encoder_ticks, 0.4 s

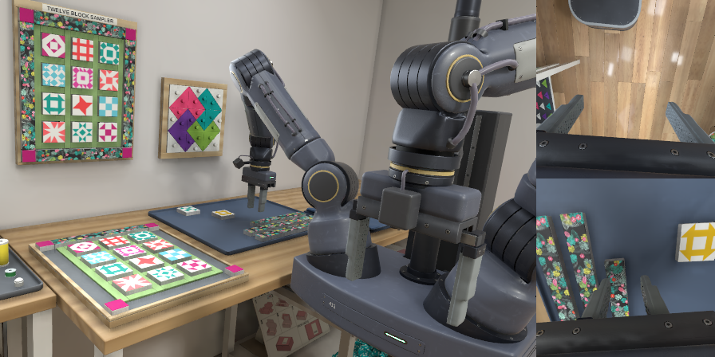R joints 68 26 -60 100 42 55 36, -87 -589 66, 1 0 -100, 2 -100 0, 39. L joints -16 15 1 100 -20 72 25, 414 163 229, 0 0 -100, 0 100 0, 110. Torso joints 503. Base. Camera 829 351 421, -70 -69 -19, -71 70 9
2827,2349,1370,3185,2526,2674,2454,39,1863,2221,2063,3187,1816,2869,2334,110,503,0,0,2048

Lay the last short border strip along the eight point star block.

3035,2419,1431,3120,2596,2716,2305,39,1863,2221,2063,3187,1815,2868,2334,110,503,0,0,2048
